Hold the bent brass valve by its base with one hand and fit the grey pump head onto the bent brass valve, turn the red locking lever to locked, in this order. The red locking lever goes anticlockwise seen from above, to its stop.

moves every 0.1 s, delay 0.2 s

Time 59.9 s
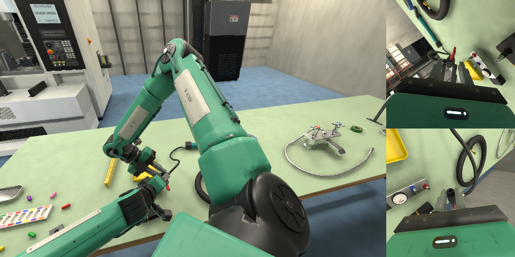C533 R472632371571570500568431524020e493524374 L472632365521550584431569477039e404586246

hold
hold
hold
R501499499500500500514 L501499499
hold
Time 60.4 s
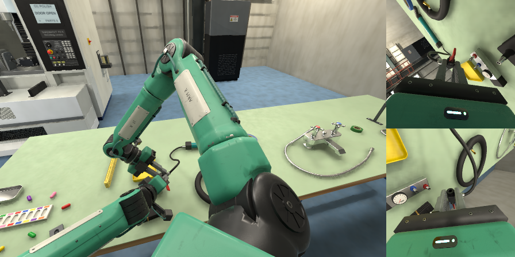C533 R471632371571570500568431524020e493524374 L472633365521549584431569477020e404587246

hold
L500498498500500500500
R498496498
R494491498e501504502
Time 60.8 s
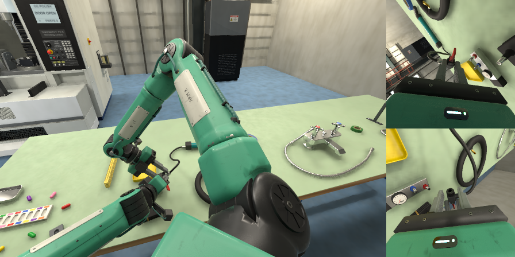C533 R472632371571570500568431524034e493524374 L472633365521550584431569477020e404587246

R490485500e508506505 L501499499
R489479502499499501500e511503505
R491475505496497503500e514496503
R496473508494495506500e522492503
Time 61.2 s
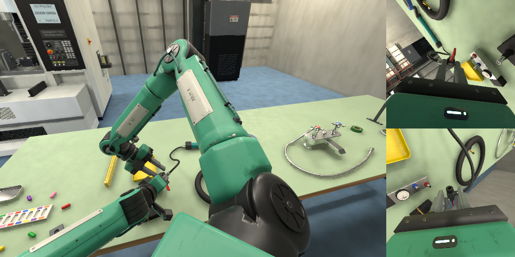C533 R468627371571571500568432525034e497524375 L472633365521550584431569476020e405586246

R505476513491493508512e535494506
R516480518489490510500e549501510
R522484520487488512500e558505510
R525486520487488513500e562512509
